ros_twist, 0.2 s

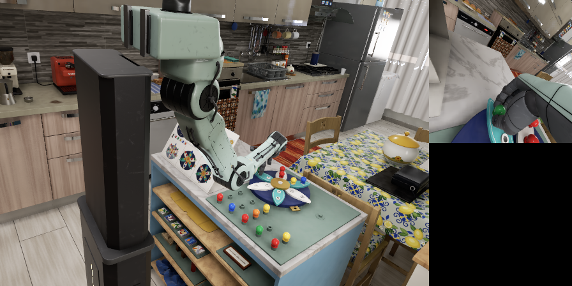R 701 290 59, 3 4 -100, 60 80 5, 13, tips 20 37 148, 31 70 150, 8 69 150, -13 50 72. Base. Camera -307 -632 812, 55 72 -43, 82 -56 11

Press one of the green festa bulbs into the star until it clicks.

twist: {linear: {x: 0.001, y: 0.001, z: -0.002}, angular: {x: 0.00, y: 0.00, z: 0.00}}
gripper: {position: 0.014}
thumb: {thumb_x: -0.004, thumb_y: -0.029, thumb_z: 0.007}
index: {index_x: 0.003, index_y: 0.017, index_z: 0.005}
middle: {middle_x: 0.000, middle_y: 0.019, middle_z: 0.007}
ring: {ring_x: 0.000, ring_y: 0.003, ring_z: 0.006}
cmd_vel: {linear: {x: 0.000, y: 0.000}, angular: {z: 0.00}}
